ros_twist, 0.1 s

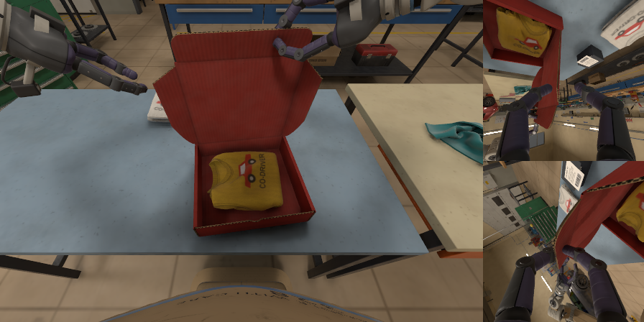R 475 -69 361, 48 73 -49, -64 -9 -76, 0, tips 0 -11 147, 0 5 145. L 434 203 306, 46 -56 -69, 80 59 5, 36, tips 0 26 146, 0 -26 146. Base. Head 0 52. Camera 102 1 485, 61 0 -79, 0 -100 0

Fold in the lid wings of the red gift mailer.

right_twist: {linear: {x: -0.013, y: 0.002, z: -0.021}, angular: {x: 0.08, y: -0.52, z: 0.02}}
right_gripper: {position: 0.000}
right_thumb: {thumb_x: 0.000, thumb_y: 0.000, thumb_z: 0.000}
right_index: {index_x: 0.000, index_y: 0.000, index_z: 0.000}
left_twist: {linear: {x: 0.000, y: 0.000, z: 0.000}, angular: {x: 0.00, y: 0.00, z: 0.00}}
left_gripper: {position: 0.036}
left_thumb: {thumb_x: 0.000, thumb_y: 0.000, thumb_z: 0.000}
left_index: {index_x: 0.000, index_y: 0.000, index_z: 0.000}
cmd_vel: {linear: {x: 0.000, y: 0.000}, angular: {z: 0.00}}
head: {pan: 0.00, tilt: 0.00}
